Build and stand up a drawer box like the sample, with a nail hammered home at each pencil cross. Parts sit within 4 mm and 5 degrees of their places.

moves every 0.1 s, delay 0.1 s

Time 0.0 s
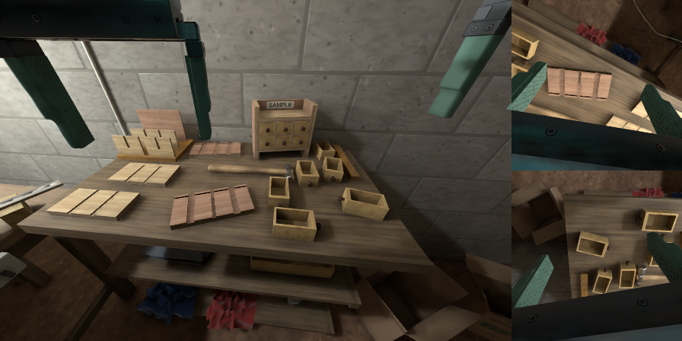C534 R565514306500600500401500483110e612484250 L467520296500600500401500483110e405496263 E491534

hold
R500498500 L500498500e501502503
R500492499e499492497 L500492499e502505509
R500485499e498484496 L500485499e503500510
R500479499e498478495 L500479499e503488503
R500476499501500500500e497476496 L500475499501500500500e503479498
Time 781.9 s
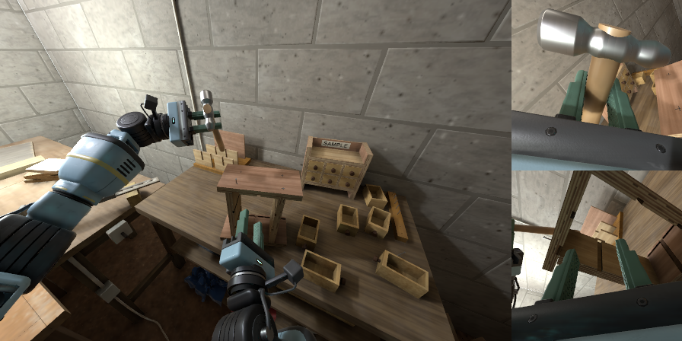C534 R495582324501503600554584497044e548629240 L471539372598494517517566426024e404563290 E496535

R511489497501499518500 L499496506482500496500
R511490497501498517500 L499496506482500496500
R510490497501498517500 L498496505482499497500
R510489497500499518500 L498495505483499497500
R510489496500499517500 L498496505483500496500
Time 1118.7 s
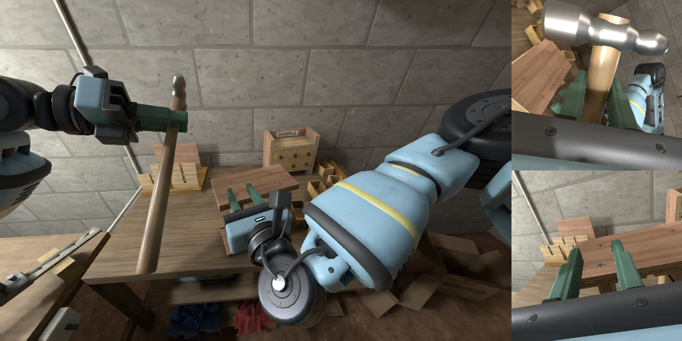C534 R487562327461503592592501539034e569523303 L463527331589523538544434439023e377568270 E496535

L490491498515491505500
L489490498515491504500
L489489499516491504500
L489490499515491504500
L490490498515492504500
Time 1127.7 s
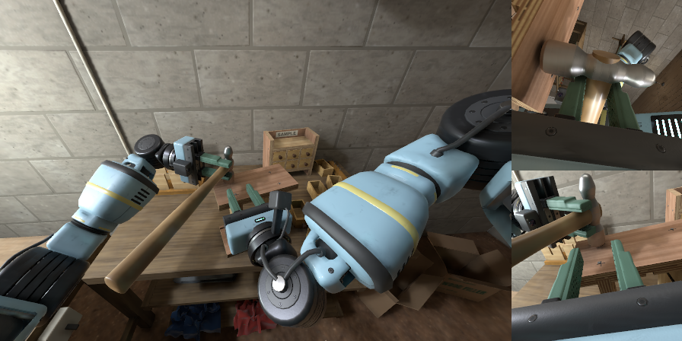C534 R487562327461503592592501539034e570523303 L481558337595506470507400502025e406577286 E496535

L502496496e497496500
L501586500e497544482
L498527503e500516495
L498417501e503456517
L502456498e500474510
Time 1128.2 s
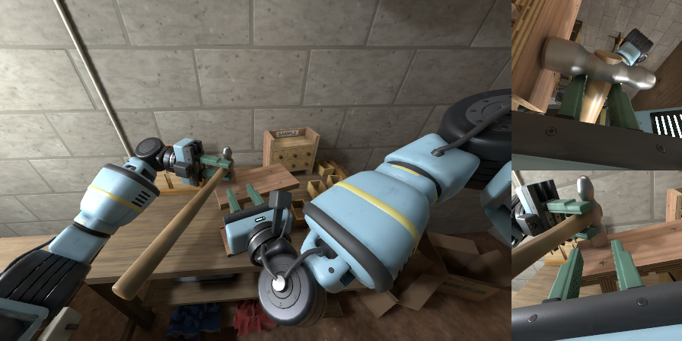C534 R487562327461503592592501539034e570522303 L481551337595506470507400502025e406572288 E496535

L503569498e498535486
L499566502
L497453501
L500428499e501459515
L503522497e497508495
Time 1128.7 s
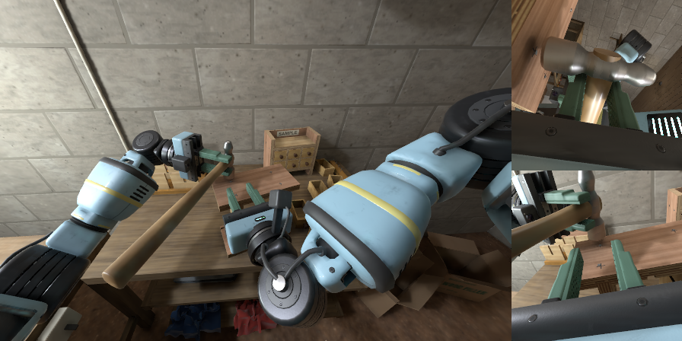C534 R487562327461503592592501539034e570522302 L481542337595507470508400501025e406570288 E496535

L500584501e497543482
L497505502e500505499
L499417500e503454518
L502476497e500486505
L502582499e498542483
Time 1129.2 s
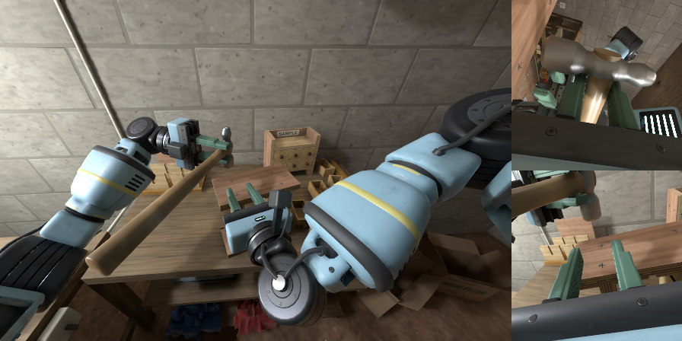C534 R487562327461503592592501539034e569522303 L481539337595508470508400500025e406571288 E496535

L498550503e499528490
L498430501e503464515
L501438499e501466513
L503546497e498523490
L499589501
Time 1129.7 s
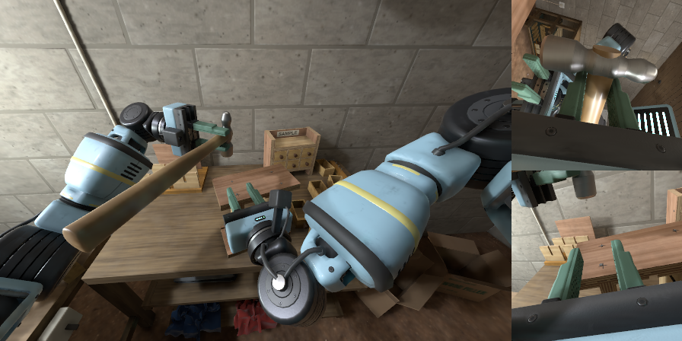C534 R486562327461503592592501539034e569523304 L481545337595509470510400500025e405577287 E496535

L497516501
L500467500
L502467499
hold
hold
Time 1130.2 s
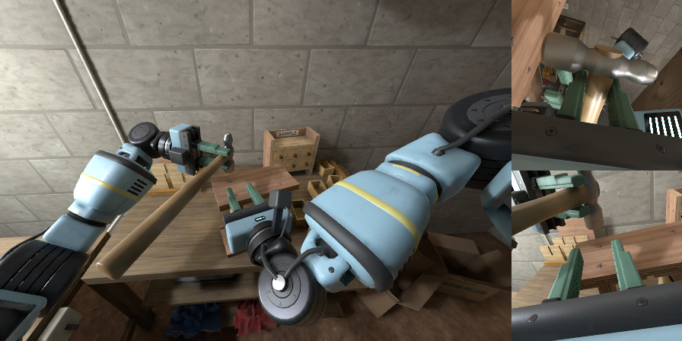C534 R486562327461503592592501539034e569523303 L481551337595508470509400502025e405577287 E496535

hold
hold
L501498500
hold
hold
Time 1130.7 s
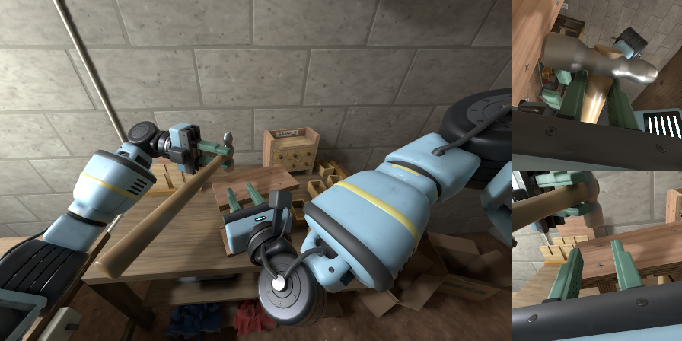C534 R487562327461503592592501539034e569523303 L481550337595508470509400501025e406577287 E496535

hold
L498464497499500501500e497478507
L497446495e497467511
L498510496500500501500e495504497
L499597500e497550480
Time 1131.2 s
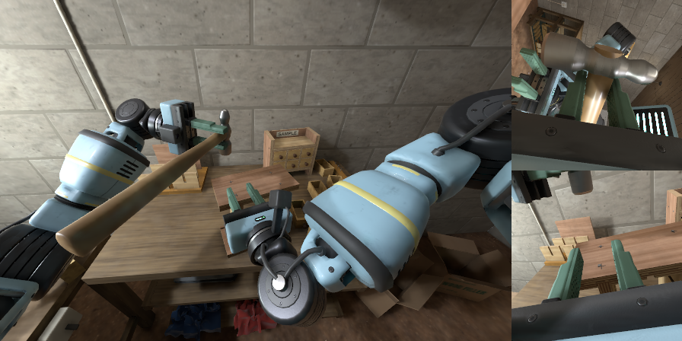C534 R486562327461503592592501539034e569523304 L480543336595510470511401501025e404572288 E496535

L499555502e499530489
L499435500e503466515
L502431499
L502530497
L500589501498500501500e498545482
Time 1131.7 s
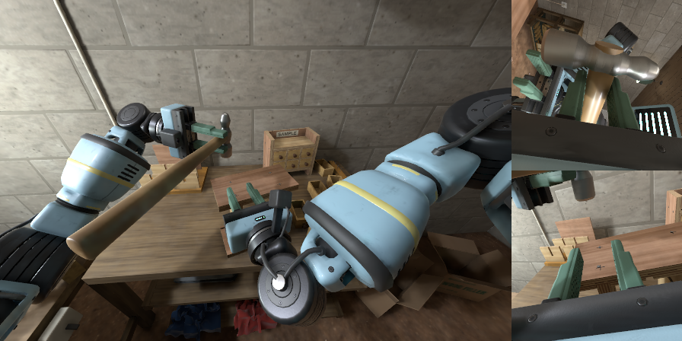C534 R486562327461503592592501539034e569523304 L480550336595509470510401502024e404576287 E496534

L497501502e498499500
L499415500e502452519
L502464498e500481508
L502575499e498538484
L498577502
